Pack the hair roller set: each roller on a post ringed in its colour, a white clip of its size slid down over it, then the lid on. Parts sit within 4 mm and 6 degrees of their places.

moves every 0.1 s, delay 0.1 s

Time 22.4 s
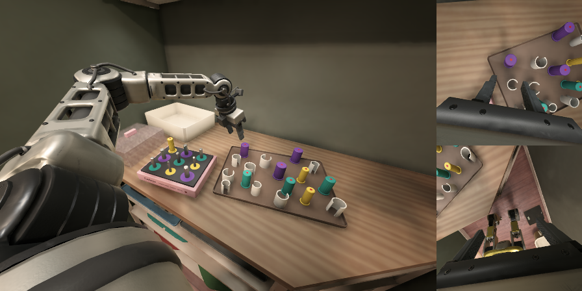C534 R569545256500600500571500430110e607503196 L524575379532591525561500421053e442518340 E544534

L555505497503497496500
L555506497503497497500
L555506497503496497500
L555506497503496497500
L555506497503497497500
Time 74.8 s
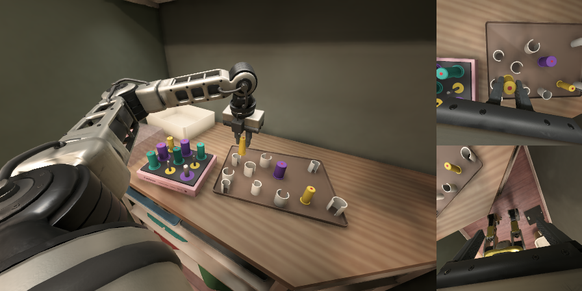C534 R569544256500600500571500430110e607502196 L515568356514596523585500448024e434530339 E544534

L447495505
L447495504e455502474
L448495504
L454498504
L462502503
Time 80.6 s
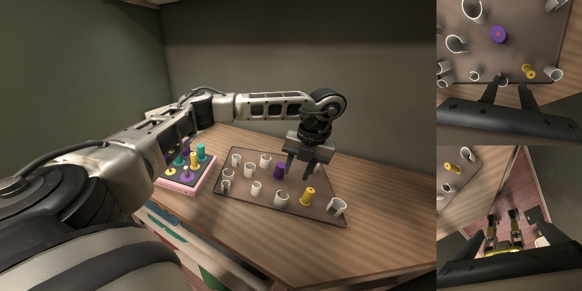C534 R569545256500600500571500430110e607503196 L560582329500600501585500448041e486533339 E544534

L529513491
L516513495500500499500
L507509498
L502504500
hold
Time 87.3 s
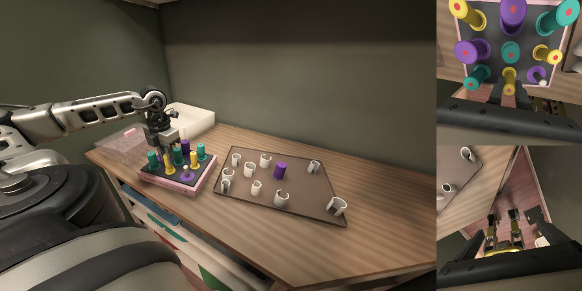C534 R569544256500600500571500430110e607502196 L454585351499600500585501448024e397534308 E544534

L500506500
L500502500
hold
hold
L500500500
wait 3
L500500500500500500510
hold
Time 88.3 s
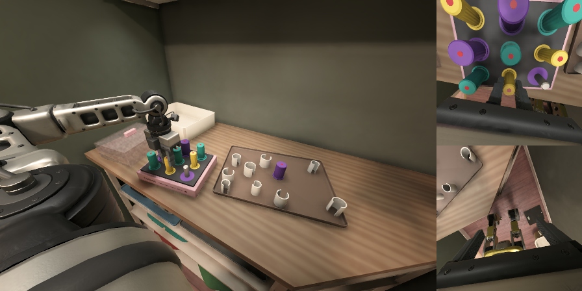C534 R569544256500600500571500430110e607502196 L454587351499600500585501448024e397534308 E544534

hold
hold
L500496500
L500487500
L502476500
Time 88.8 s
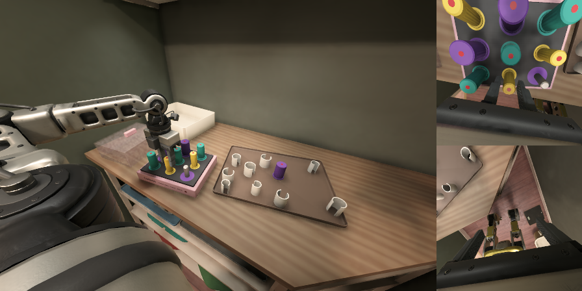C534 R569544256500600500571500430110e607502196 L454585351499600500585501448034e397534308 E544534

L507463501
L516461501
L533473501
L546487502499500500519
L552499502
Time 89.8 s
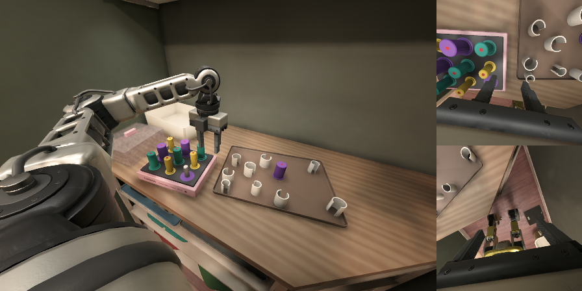C534 R569544256500600500571500430110e607502196 L497574353499600499585500448053e429534337 E544534

L553507503
L553509502
L553509502
L553508502
L552508502
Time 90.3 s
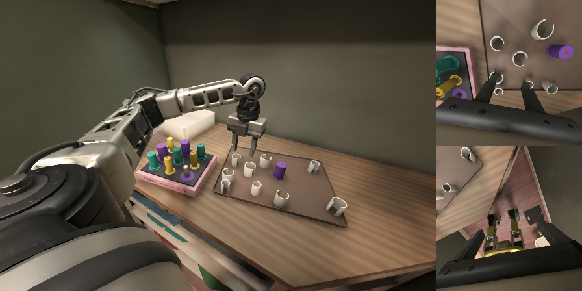C534 R569544256500600500571500430110e607502196 L524577354499600499585500448053e451535343 E544534

L552508502
L552509503
L550510503
L543512502
L533513501
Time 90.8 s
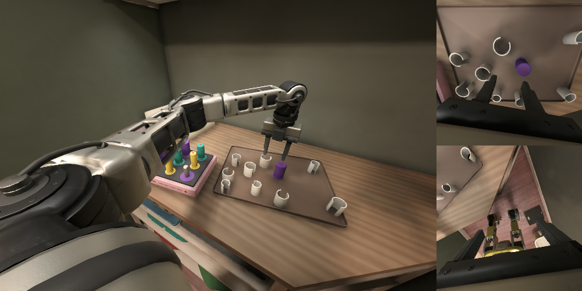C534 R569544256500600500571500430110e606502196 L554583354499600499585500448053e484536340 E544534

L519513502
L508510502
hold
hold
hold
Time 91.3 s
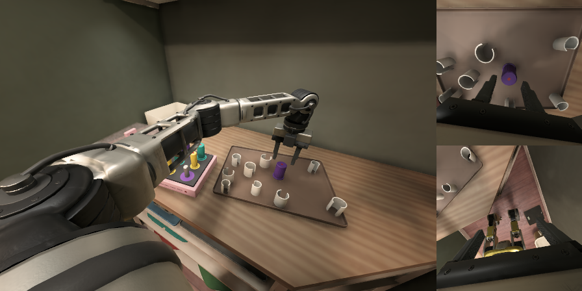C534 R569544256500600500571500430110e607502196 L559587355499600499585500448053e490538338 E544534

hold
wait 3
L499508500501501500500
L499515500
L500520500
L500521501
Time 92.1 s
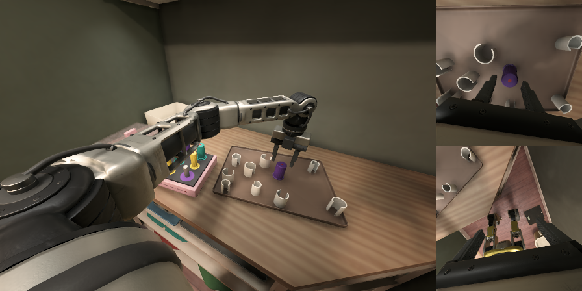C534 R569544256500600500571500430110e607502196 L559592355500600500585500447053e489540338 E544534

L500518500
L500511500
L500505500
hold
hold
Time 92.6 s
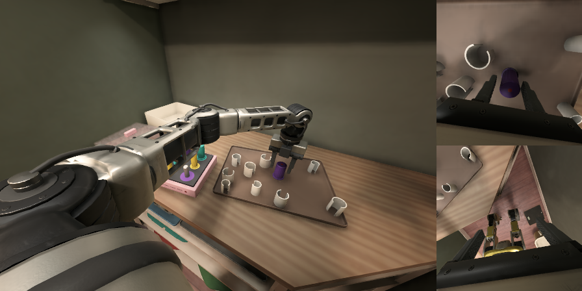C534 R569544256500600500571500430110e607502196 L559598355500600500585500447053e489543338 E544534

L500500500500500499481
hold
hold
hold
L499494500
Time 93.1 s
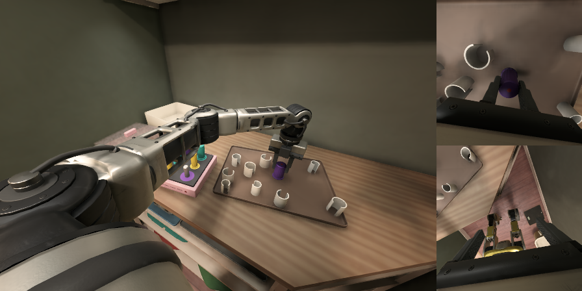C534 R569544256500600500571500430110e607502196 L559598355500600500585500447037e488543338 E544534

L499484500
L492473499
L480464497
L467465496
L456474495
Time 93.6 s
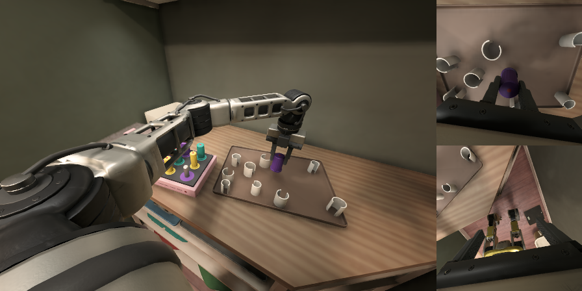C534 R569544256500600500571500430110e607502196 L553585354501600501585500447037e484539340 E544534

L450483494
L447486494
L446488494
L447488494
L447488493
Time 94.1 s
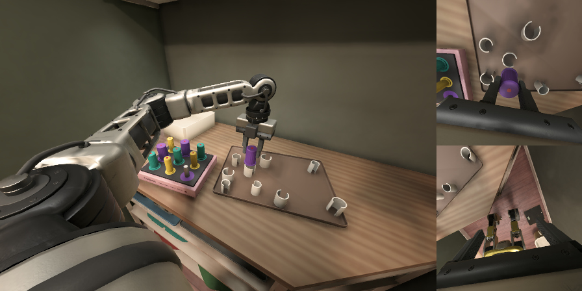C534 R569544256500600500571500430110e607502196 L522576351501600501585500447037e451535343 E544534

L446488493
L446489494
L447489494
L447488493
L447488493
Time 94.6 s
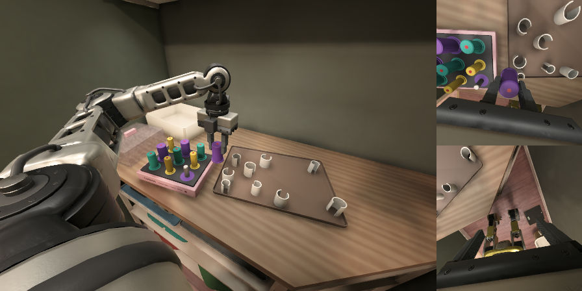C534 R569544256500600500571500430110e607502196 L493569347501600501585500447037e424534334 E544534

L449491494
L455495495
L466500496
L480505498
L491506499
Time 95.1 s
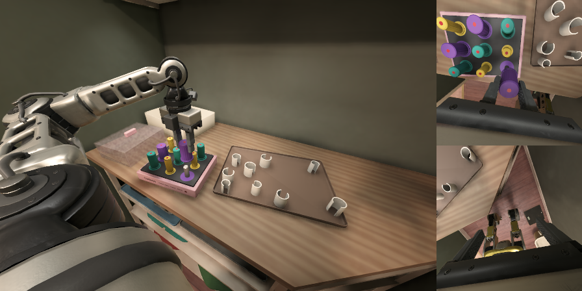C534 R569544256500600500571500430110e607502196 L472568345501600500585500447037e406533321 E544534

hold
hold
hold
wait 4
L500506500
L500513500
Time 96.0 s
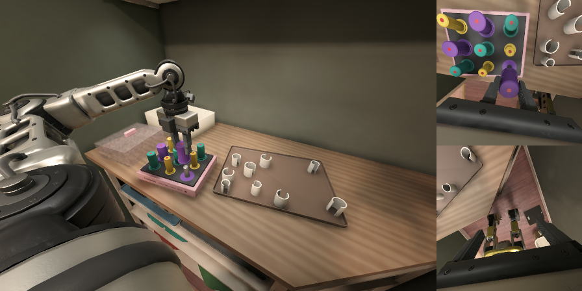C534 R569544256500600500571500430110e607502196 L471569345500600500585500447037e406533320 E544534

L500516500500500501500
L500516500
L500518500
L500520499
L500521500
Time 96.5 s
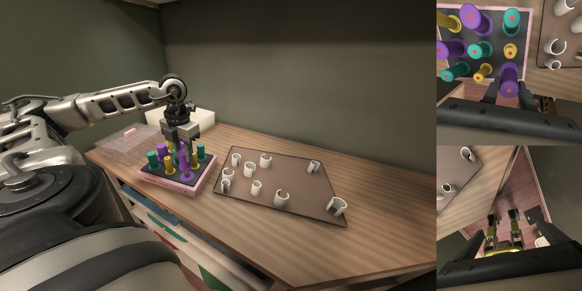C534 R569544256500600500571500430110e607502196 L471578345499600500585501447037e405533319 E544534

L500521500
L500517500
L500512500
L500506500
hold
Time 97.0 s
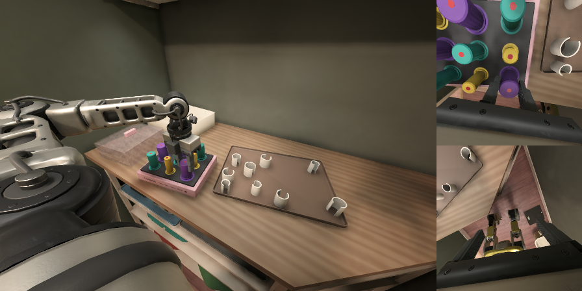C534 R569544256500600500571500430110e607502196 L471587345500600500585501447037e404533318 E544534

hold
L500500500
hold
hold
hold
L500500500500500500509
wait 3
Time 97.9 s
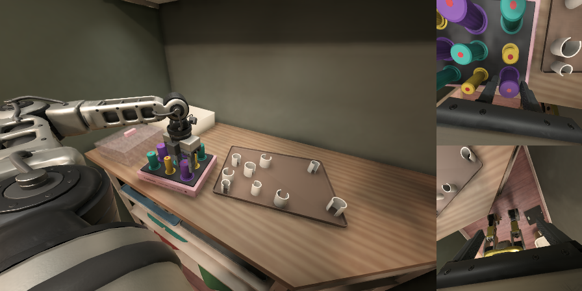C534 R569544256500600500571500430110e607502196 L471587345500600500585500447046e404533318 E544534

L500496500
L500487500
L502474500
L507461501
L518460502502500499500
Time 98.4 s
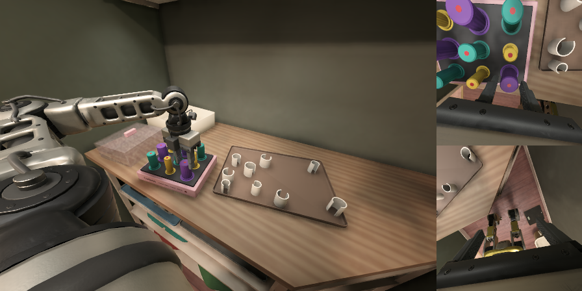C534 R569544256500600500571500430110e607502196 L471581345500600500585500447046e404533319 E544534

L535473504504501498500
L549489506505501497500
L555501507506502496500
L556508507506502495500
L555510507506502495500e541502523
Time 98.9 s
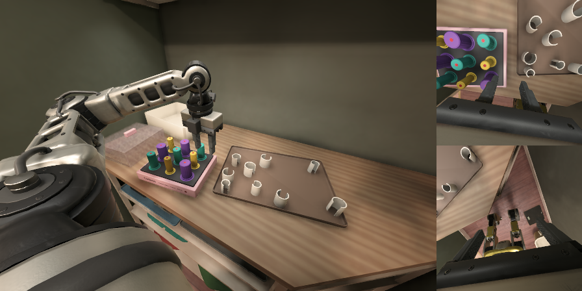C534 R569544256500600500571500430110e607502196 L495570348505599509584500445046e425535335 E544534

L555510507507502495500e542503518
L556509507508502495500e544504516
L556509506507501495500
L555509507507501495500
L555510507507502495500
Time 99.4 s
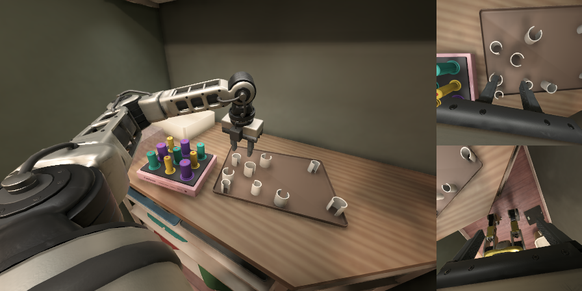C534 R569544256500600500571500430110e606502196 L525575351514597521582500443046e450537343 E544534

L555510507507502495500
L556509507507502495500
L556509508507502495500
L555509508507502495500
L555509508507502494500
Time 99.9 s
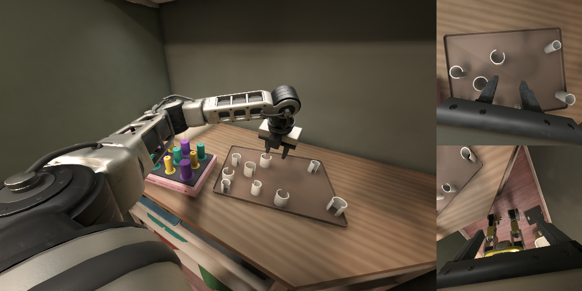C534 R569544256500600500571500430110e606502196 L556580354523592532580500440046e475540342 E544534

L555509507506502494500
L555509507506502495500
L552511507505501497500
L546514506503501498500
L535515505502501498500
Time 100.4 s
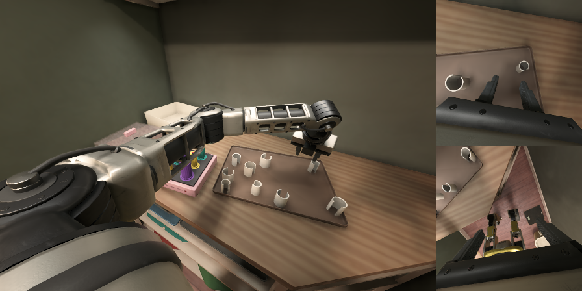C534 R569544256500600500571500430110e606502196 L583584357530587539579500438046e494542335 E544534

L520514504
L508511503
hold
hold
hold
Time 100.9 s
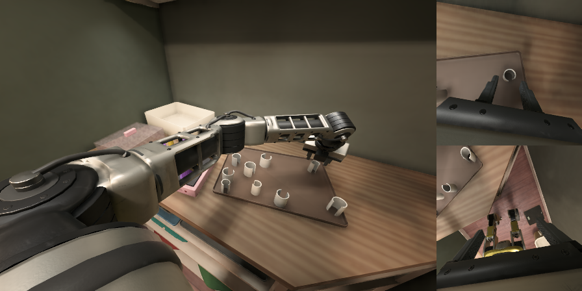C534 R569544256500600500571500430110e606502196 L594590358532586540578500438046e504544329 E544534

hold
hold
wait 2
L503507503
L506515507
L507520509
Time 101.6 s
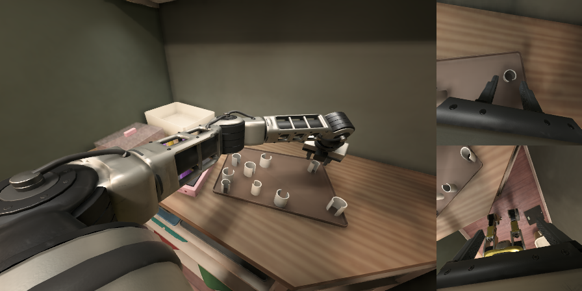C534 R569544256500600500571500430110e607502196 L594592360532586540578500438046e506546328 E544534

L507521509
L506516508
L504510505
L502505502
hold
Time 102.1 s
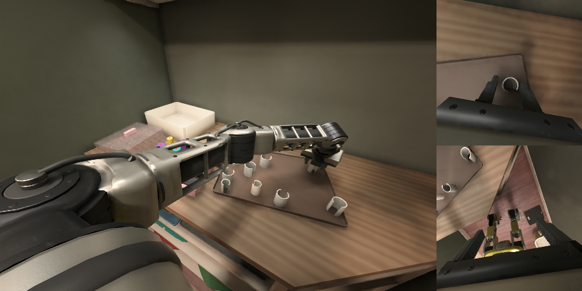C534 R569544256500600500571500430110e606502196 L597601363532586540578500438046e510548323 E544534

hold
L500499500500500500481
hold
L500500500
hold
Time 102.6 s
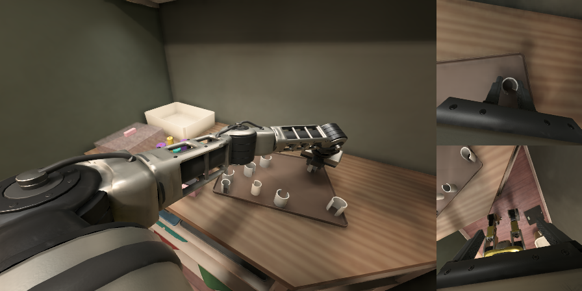C534 R569544256500600500571500430110e607502196 L597601363532586540578500438030e510548323 E544534

L500498500
L500489500
L500477500
L500463500
L498453500
L487452502
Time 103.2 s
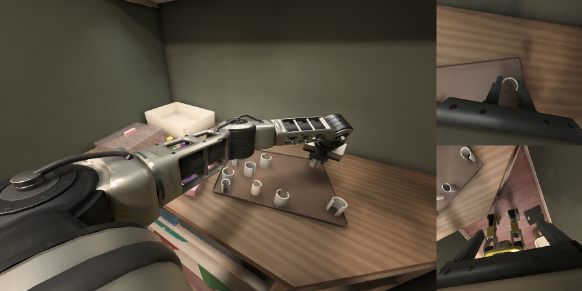C534 R569544256500600500571500430110e606502196 L597588363532586540578500438030e509541326 E544534

L474458504
L460472507
L451486507
L446495508
L445499508
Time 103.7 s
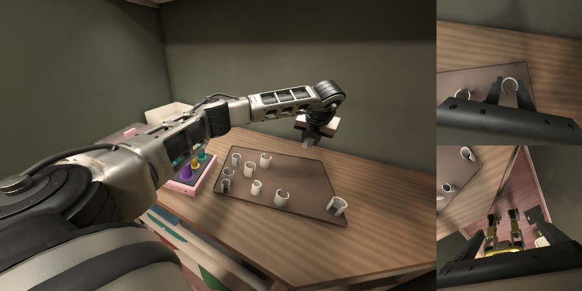C534 R569544256500600500571500430110e607502196 L581572366533585540578500437030e492537337 E544534

L445500508
L445500508
L445499508
L445499508
L445500508
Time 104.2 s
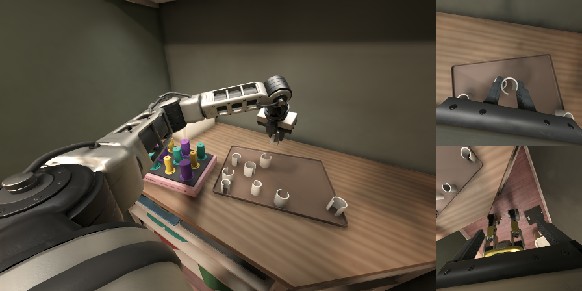C534 R569544256500600500571500430110e607502196 L548571371532586540578500438030e457538344 E544534

L445499508e448496493
L446499508e447495488
L446498508
L446498508
L446499508
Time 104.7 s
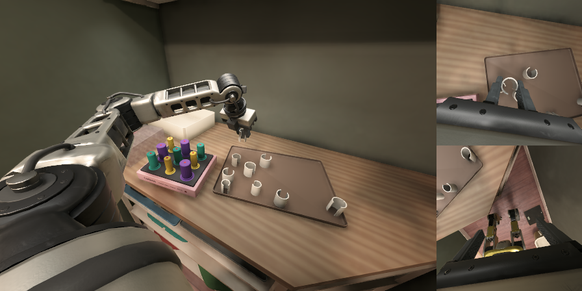C534 R569544256500600500571500430110e607502196 L521570375532586540578500437030e434537339 E544534

L446499508
L446498508
L446498509
L446498508
L446498508
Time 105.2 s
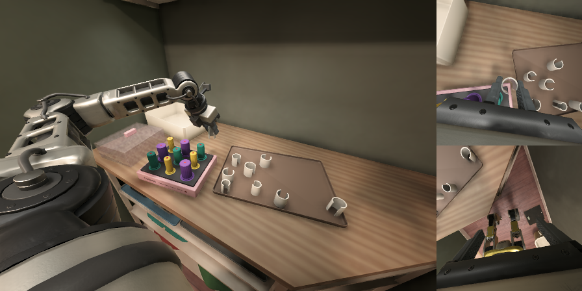C534 R569544256500600500571500430110e607503196 L491569380532586540578500437030e410534325 E544534

L446498508
L445498508e479499472
L447499508e482501473
L452502507
L459505506
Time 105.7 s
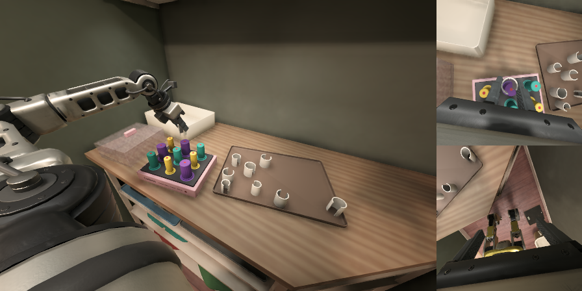C534 R569544256500600500571500430110e607502196 L458568385533586540578500438030e395531306 E544534

L474507504
L487509502
L495506501
hold
hold
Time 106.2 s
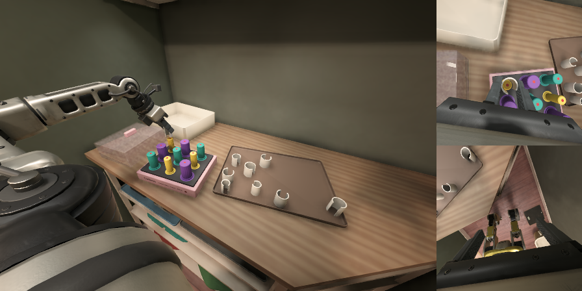C534 R569544256500600500571500430110e607502196 L448572386532586540578500437030e394531302 E544534

hold
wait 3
L502507500
L503515500
L502521500
L500524500
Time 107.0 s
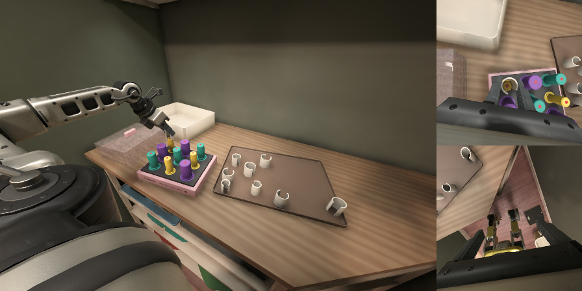C534 R569544256500600500571500430110e607502196 L449577386532586540578500438030e394531303 E544534

L500527500
L500528500
L500524500
L500519500
L501515500
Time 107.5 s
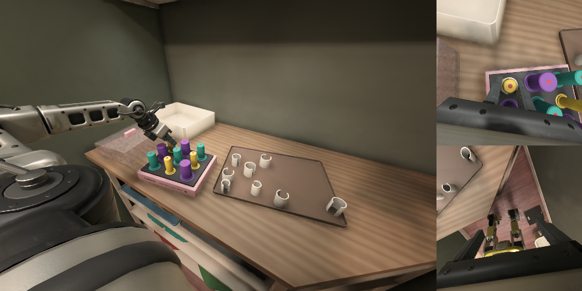C534 R569544256500600500571500430110e607503196 L449588386532586540578500438030e394531303 E544534

L501512500e500504501
hold
hold
hold
hold
L501506500
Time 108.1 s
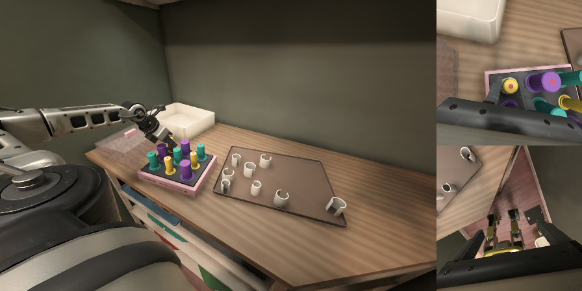C534 R569544256500600500571500430110e607503196 L449590387532585541578500438030e394532304 E544534

L501502500499501500510
L501501499
hold
hold
L500498500
